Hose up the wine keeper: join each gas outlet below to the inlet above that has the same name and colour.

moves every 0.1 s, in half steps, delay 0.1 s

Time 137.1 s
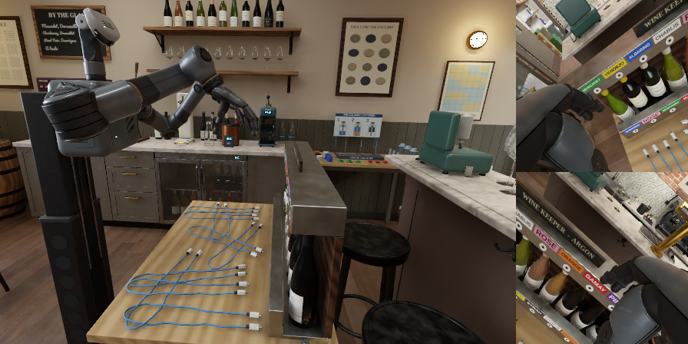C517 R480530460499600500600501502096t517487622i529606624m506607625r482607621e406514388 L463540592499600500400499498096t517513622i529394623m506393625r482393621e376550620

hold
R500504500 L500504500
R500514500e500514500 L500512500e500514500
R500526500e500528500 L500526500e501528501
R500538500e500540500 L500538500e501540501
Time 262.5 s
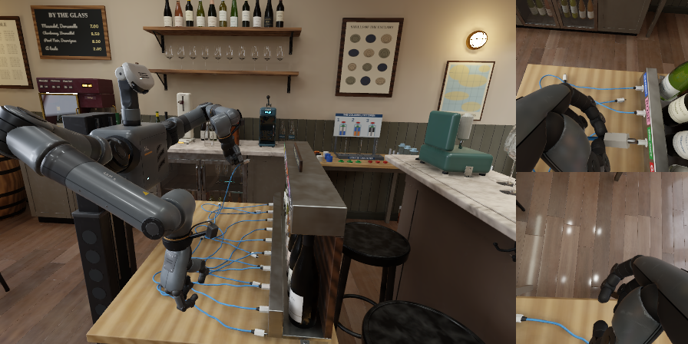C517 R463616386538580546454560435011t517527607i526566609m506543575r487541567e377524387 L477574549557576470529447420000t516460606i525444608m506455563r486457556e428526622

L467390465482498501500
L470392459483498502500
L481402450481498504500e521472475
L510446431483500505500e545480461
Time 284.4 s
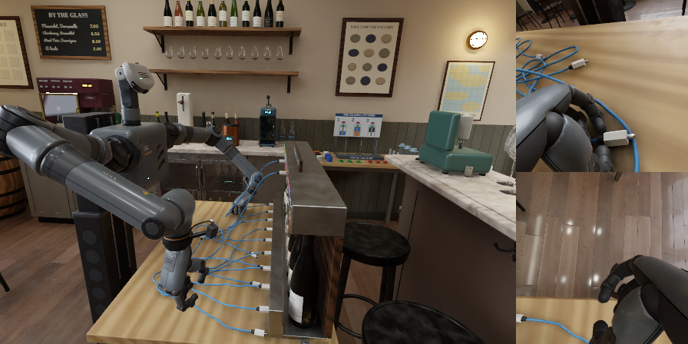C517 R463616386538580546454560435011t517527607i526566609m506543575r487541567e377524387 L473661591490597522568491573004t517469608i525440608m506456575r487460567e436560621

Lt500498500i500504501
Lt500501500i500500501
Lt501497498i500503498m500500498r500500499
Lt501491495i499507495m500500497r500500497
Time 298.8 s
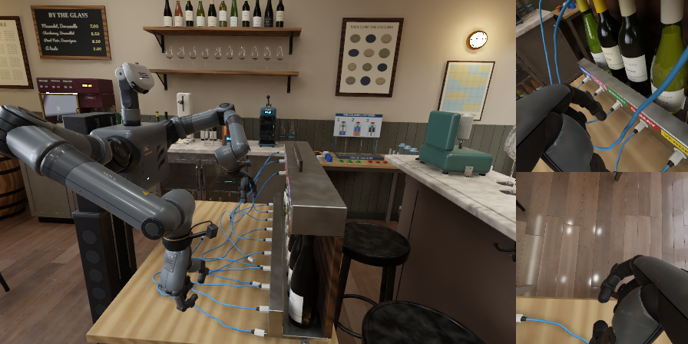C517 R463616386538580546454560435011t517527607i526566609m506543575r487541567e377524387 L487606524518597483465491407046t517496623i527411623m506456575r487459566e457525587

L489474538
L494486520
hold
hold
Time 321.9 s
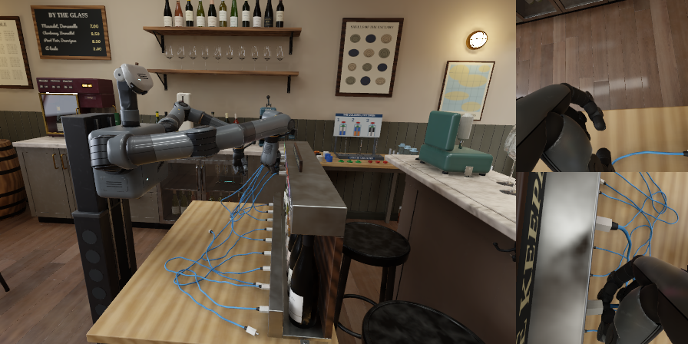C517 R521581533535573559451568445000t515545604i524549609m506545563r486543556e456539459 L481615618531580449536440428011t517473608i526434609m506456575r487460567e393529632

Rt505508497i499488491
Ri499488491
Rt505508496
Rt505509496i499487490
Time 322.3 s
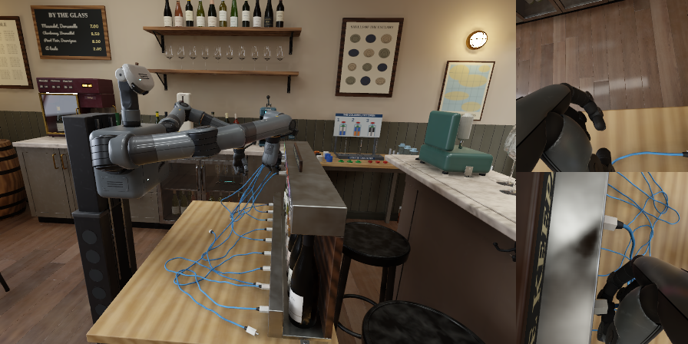C517 R522581533535573559451568445000t514545605i524548609m506545564r486543556e456539459 L481615618531580449536440428011t517473608i526434609m506456575r487460567e393529632

hold
R503498494
R496498498
R497500500t504502499i500495494m500500502r500499502
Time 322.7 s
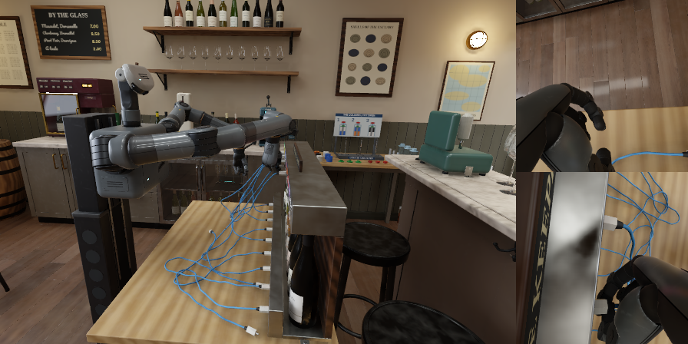C517 R521581533535573559451568445000t514546605i524548609m506545564r486543556e456539458 L481616618531580449536440428011t517473608i526434609m506456575r487460567e393529632

Rt502488502i501510499m500499507r500497506
Rt501480502i502523500m500500508r500499506
Rt501480502i502522501m500501508r500498507 L499498501
R499500499t502484503i502517500m500501508r500499505
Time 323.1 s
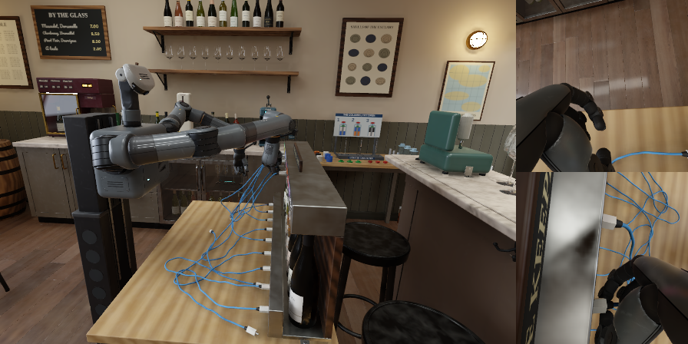C517 R521580533535573559451568445010t516529607i526567609m506544570r487541563e456539459 L481616618531580449536440428011t517473608i526434609m506456575r487460567e393529632

Rt502491501i501506500m500500508r500499504
Ri500501500
Rt500499499i500499500m500501505
R500502500m500501503
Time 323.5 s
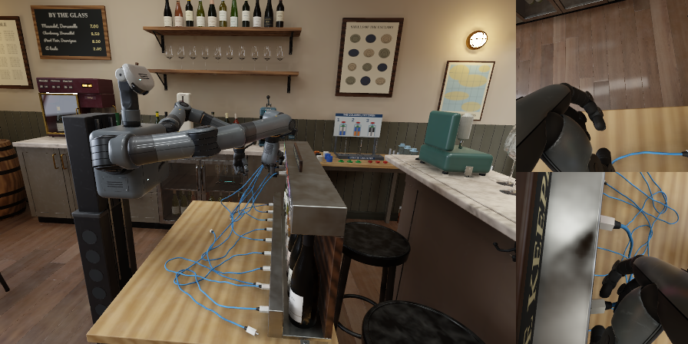C517 R521580533535573559451568445021t517520608i526573609m506543576r487540567e456539459 L481615618531580449536440428011t517473608i526434609m506456575r487460567e393529632

R499502499
R489492491
R475480479m500502501
R457468469m500501499 L500500497
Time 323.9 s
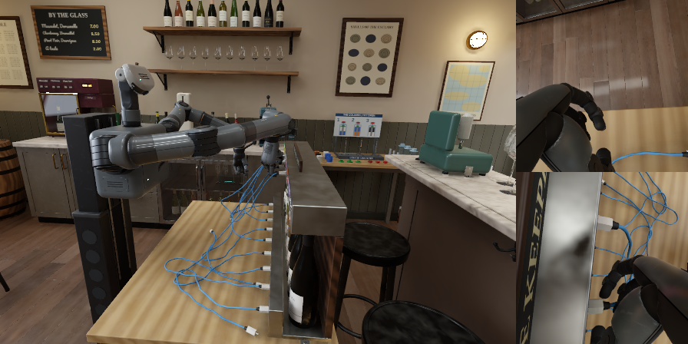C517 R519579532535573559451568445021t517521607i526572609m506544578r487540567e456538455 L481616618531580449536440428011t517473608i526434609m506456575r487460567e393529632

R439458461499500501500m500500497
R418452456493498501500
R404452453489498502500t500502500i500498500
R403466437486498502500t500505500i499495500
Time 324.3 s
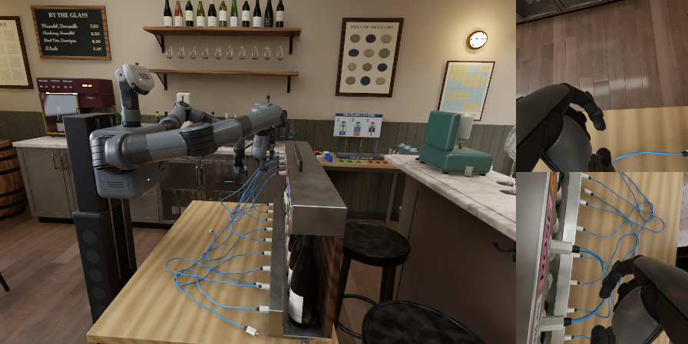C517 R505570523535575557452566443021t517521607i526572609m506544576r487540567e454533440 L481616618531580449536440428011t517473608i526434609m506456575r487460567e393529632

R412486420484496504500
R431510403483496505500i499495500
R452528392480496505500
R463540387480496505500t500501500e458490422
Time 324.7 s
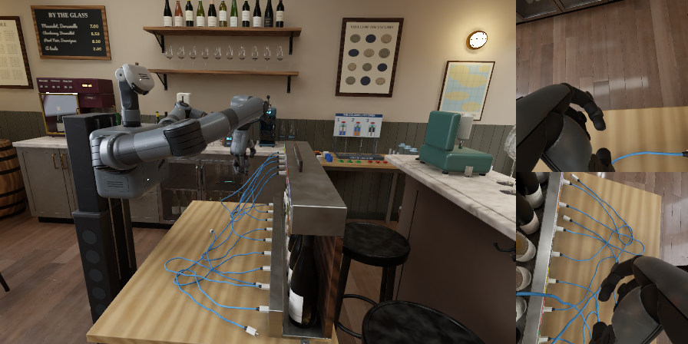C517 R488569505533581548452559435013t517526607i526566609m506544575r487540567e447532422 L481616618531580449536440428011t517473608i526434609m506456575r487460567e393529632

R469546390480496505500t500498500i500498499m500500499e452482427
R469548390479496506500t501503499i500495498m500500498r500500498
R472550390477498505500t500501500i500501500m500499500r500500499
R481556395479498503500i500502501r500500501
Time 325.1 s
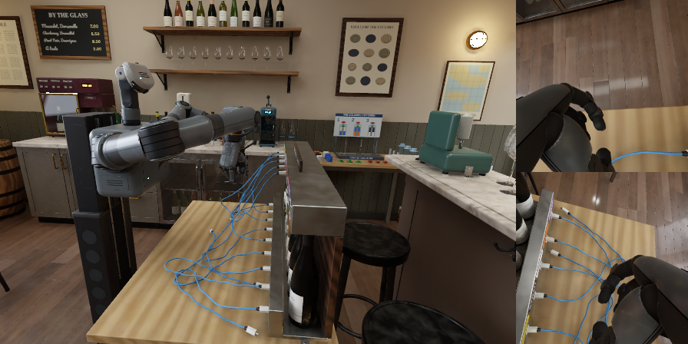C517 R481579480529588537453547425010t518527607i525563608m506544574r487540566e436531406 L481616618531580449536440428011t517473608i526434609m506456575r487460567e394528632

R491570402479496503500m500500501r500500501
R503584418479496503500
R515596431479498503500
R526604443479498503500
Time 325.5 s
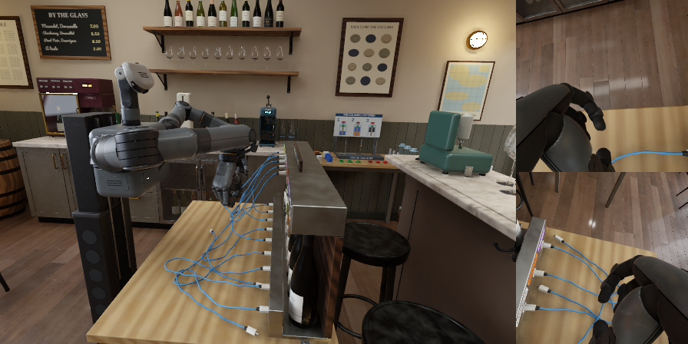C517 R480596460527594523454534418011t517527607i526565609m506544575r487540567e431536400 L481615618531580449536440428011t517473608i526434609m506456575r487460567e394528632

R534606452479498501500
R537610460479498501500e529538519
R539610466482498501500e534542528
R543614476484498501500e542550540
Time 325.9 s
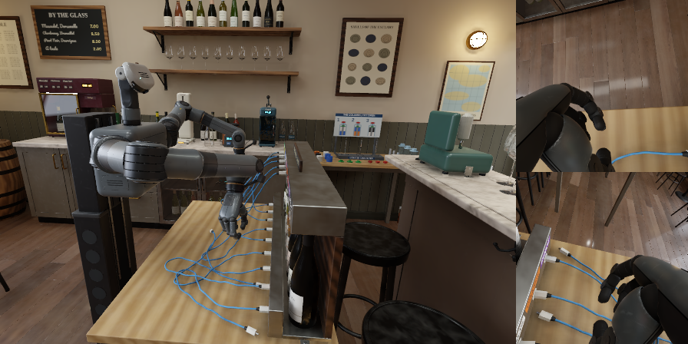C517 R488623448524597507455518413011t517527607i526565609m506544575r487540567e436544404 L481615618531580449536440428011t517473608i526434609m506456575r487460567e394527632

R547614486486498499500
R538606494489498500500
R524596499492500500500
R513578502496500498500
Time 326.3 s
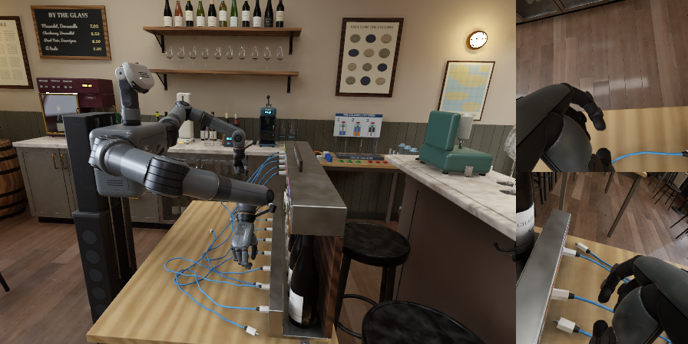C517 R496644445523597499456510411011t517527607i526565609m506544575r487540567e444557413 L481616618531580449536440428011t517473608i526434609m506456575r487460567e394528632

R503560503
R499534501
hold
R500500500
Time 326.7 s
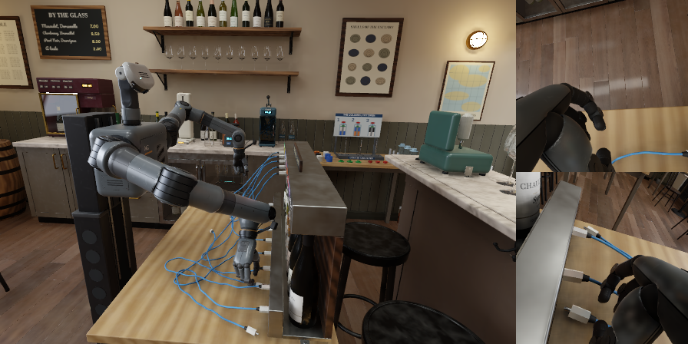C517 R496654445524597498456509411011t517527607i526565609m506544575r487540567e445561416 L481616618531580449536440428011t517473608i526434609m506456575r487460567e394528632

hold
R500502500
R501510499
R502520496500502500500
R500526494
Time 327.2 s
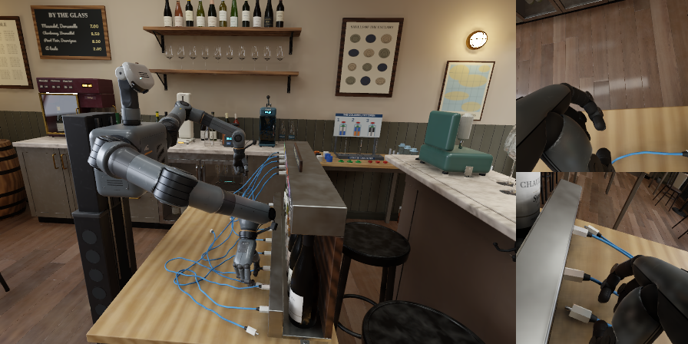C517 R497656445524597498456509411011t517527607i526565609m506544575r487540567e445562416 L481616618531580449536440428011t517473608i526434609m506456575r487460567e394528632

R500528494t500502500i500498500
R500524497500502500500t500505500i500495500
R499520499
R500514500i500495500
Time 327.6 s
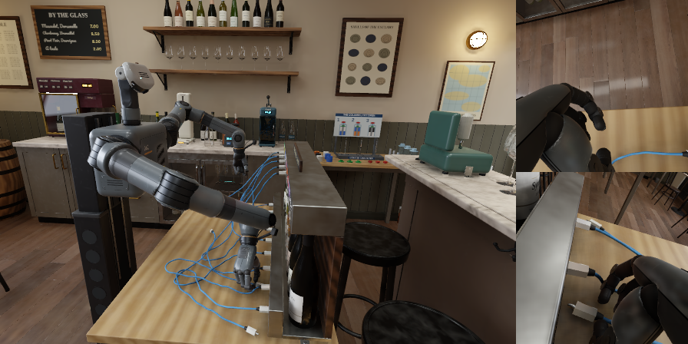C517 R497660444524597497454508411006t517530608i525562609m506544575r487540567e445565418 L481616618531580449536440428011t517473608i526434609m506456575r487460567e394528632

Ri500495500
Rt500501500
Rt500502500i500496500
Rt500503500i500496500
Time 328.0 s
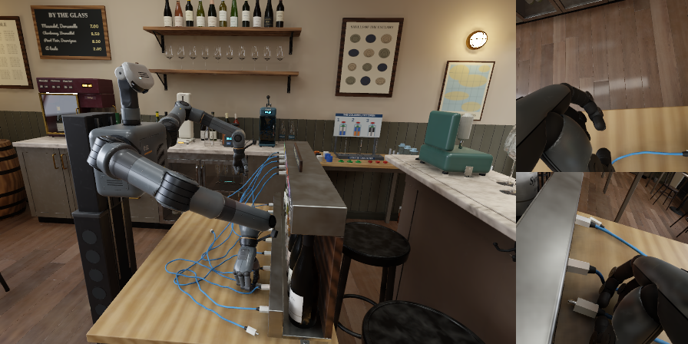C517 R496661444524597497454508412002t517532607i525557608m506544575r487540567e445565418 L481615618531580449536440428011t517473608i526434609m506456575r487460567e394528632

Rt500504500i500496500
Rt500501500i500499500
Rt501507497i500494497m500500497r500500498
R500504500t501512495i499490494r500500497
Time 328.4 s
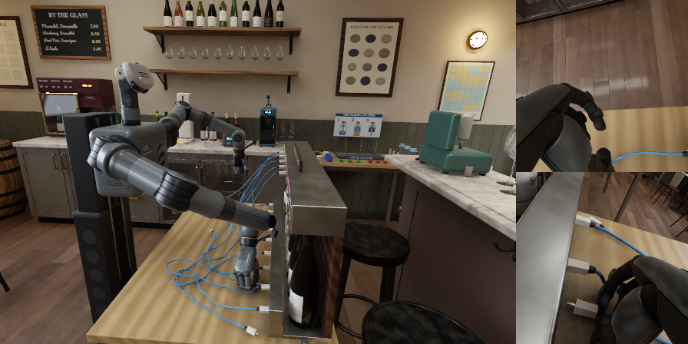C517 R496661444524597497454509412000t518534607i525555608m506544575r487540566e445565418 L481616618531580449536440428011t517473608i526434609m506456575r487460567e394528632

R500488500t502513494i499489493m500500497r500500497
R496468501i499489494m500500497r500500497
R486444505501500499500i499490494m500500497r500500497
R473430509503500500500t502507497i499493497m500500497r500500497
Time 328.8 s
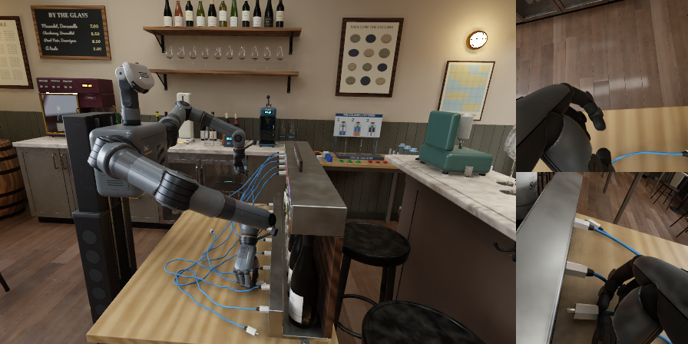C517 R496657444524597497454509412000t516536607i525553608m506544571r487540563e444561415 L481616618531580449536440428011t517473608i526434609m506456575r487460567e394528632

R460414515510500499500t502505498i500495498m500500497r500500497
R451404524518500499500t502507497i499493496m500500497r500500497
R454396529525500501500t502509496i499491495m500500497
R462392533530500500500t503510495i499490494m500500497r500501498
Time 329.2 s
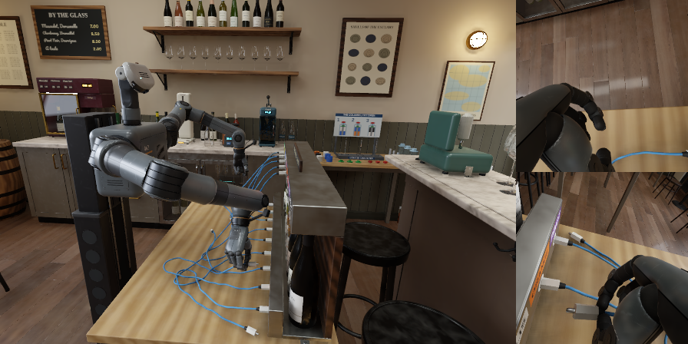C517 R487638449525597507455518413000t516536607i525553608m506544567r487540559e438550405 L481616618531580449536440428011t517473608i526434609m506456575r487460567e394528632

R466390534533502500500t503512495i499489494m500500497
R470390536535502500500t504513494i499488493m500501498r500501499
R480392540535502500500r500501499
R487392545535502500500r500501499
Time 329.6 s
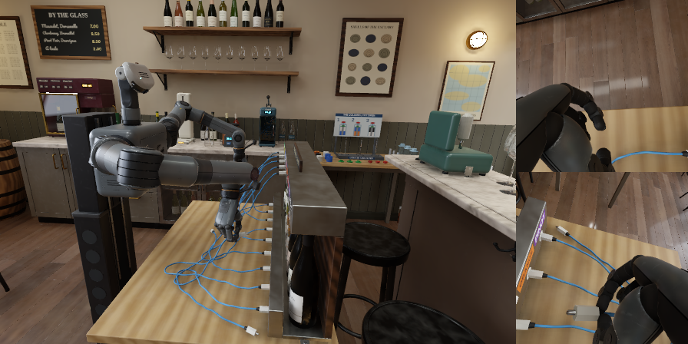C517 R480611459527591533454542422000t515536607i524553609m506545564r487542557e427541396 L481615618531580449536440428011t517473608i526434609m506456575r487460567e394528632

R501396551534502498500t504513494r500501499
R513398556533502500500e496476501
R529406561528500501500e518476519
R543414564524500499500e533482530
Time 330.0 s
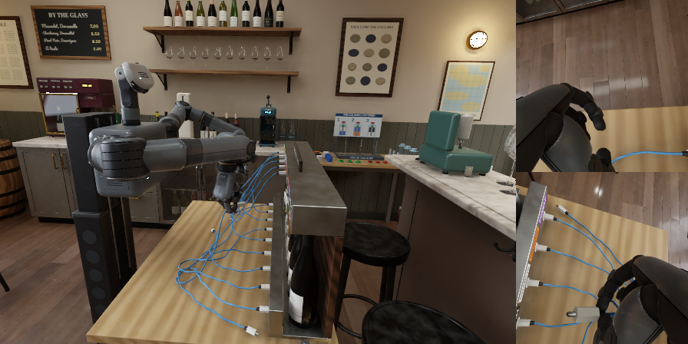C517 R481591469528582551453558433000t515537607i524553609m506545564r486543556e427535396 L481615618531580449536440428011t517473608i526434609m506456575r487460567e394528632

R556434560e548492540
R563456550506502500500
R561478539
R550494525
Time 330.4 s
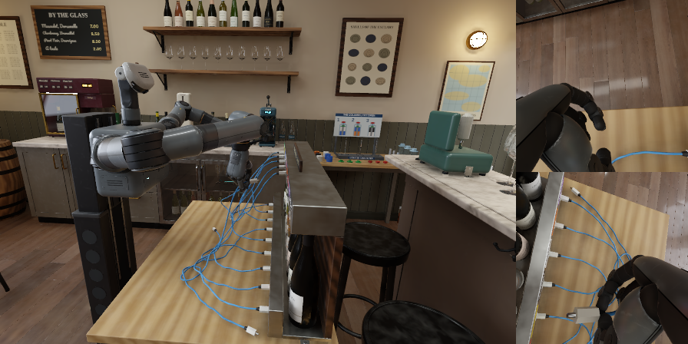C517 R493578482528577557452563439000t515537607i524553609m506545564r486543556e437534407 L481616618531580449536440428011t517473608i526434609m506456575r487460567e394528632

R529500511500500497500
Rt504512494i499489493
Rt503508497i499492496m500500499
Rt503506498i499494497
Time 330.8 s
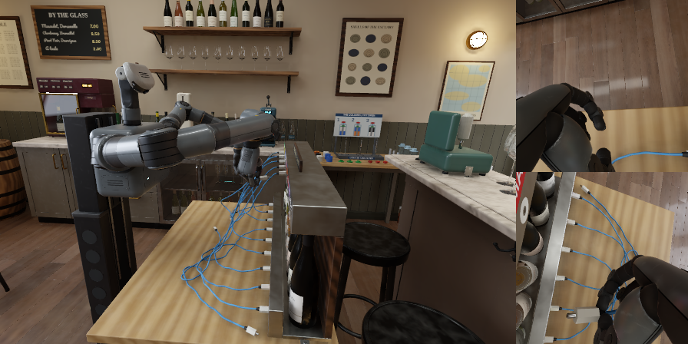C517 R499578484528577557453563439000t515537607i524553609m506545564r486543556e440534409 L481615618531580449536440428011t517473608i526434609m506456575r487460567e394528632

hold
hold
R521502499501502501500
R543506496503504506500
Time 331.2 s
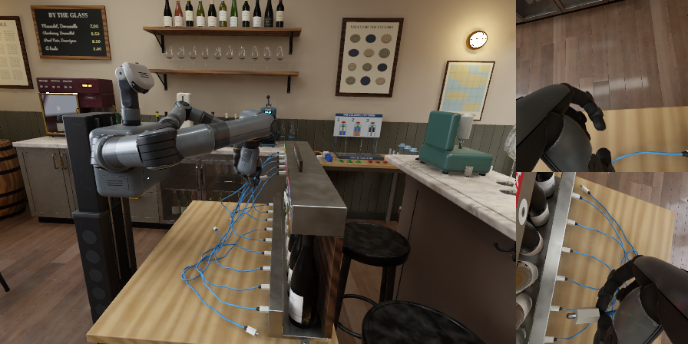C517 R499578484529577557453564439000t515536608i524553609m506545563r486543556e440535410 L481616618531580449536440428011t517473608i526434609m506456575r487460567e394528632

R554508494503506506500
R555508495504506504500t504508497i500493496
R545506496504506504500t504509496i500492495
R533504497t504510495i499491494
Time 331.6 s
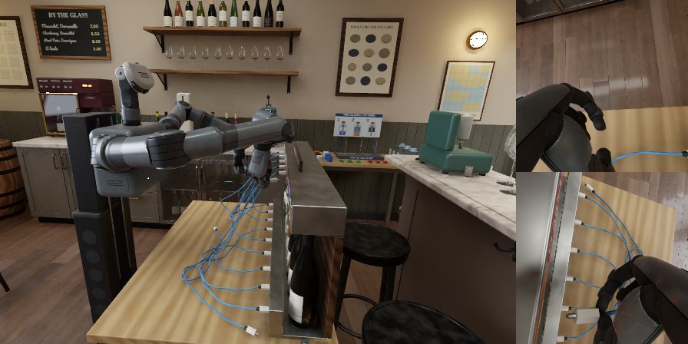C517 R510579483528576558448563442000t515536608i524553609m506545563r486543556e445537416 L481616618531580449536440428011t517473608i526434609m506456575r487460567e394528632

R521500497t503509496i499492495
R514498498t503507497i499494496
R513496499502502493500
R516494499502504487500t504508497i499492496
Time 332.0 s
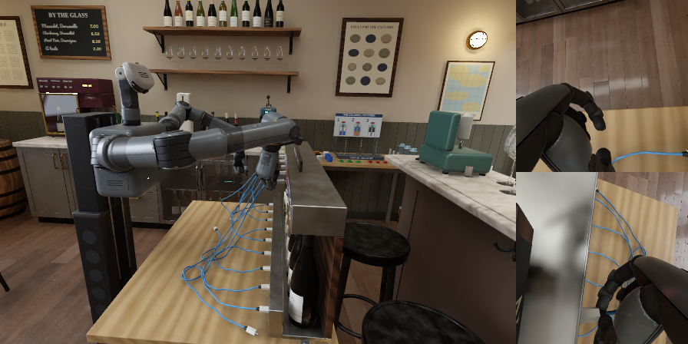C517 R515580483529576559448564444000t514537607i525554609m506545563r486543556e446537417 L481615618531580449536440428011t517473608i526434609m506456575r487460567e394528632

R518494499502504487500t504509496i499490495
R521494499502502490500t504510495i499489494
R524496499t505511494i499487492
R527498500t505512494i499486491
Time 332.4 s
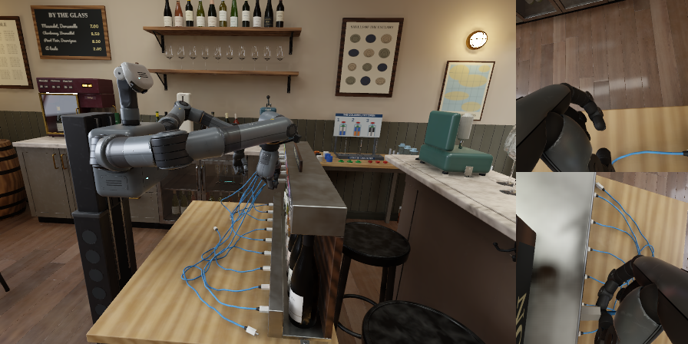C517 R516578483534573559451567445000t514538607i525555610m506545563r486543556e445537417 L480615618531580449536440428011t517473608i526434609m506456575r487460567e394528632

R525500501500500497500i499485490 L504502502
hold
hold
hold
